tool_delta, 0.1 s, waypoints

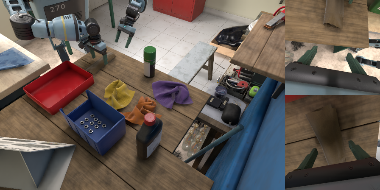R -263 714 912, 1 100 0, -79 1 61, 93. L -143 713 1075, -38 83 -42, -73 1 68, 88. Base. Camera 750, -1 75 66, 100 1 0

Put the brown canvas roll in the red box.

R500500515501500500500 L500500500 B500500500
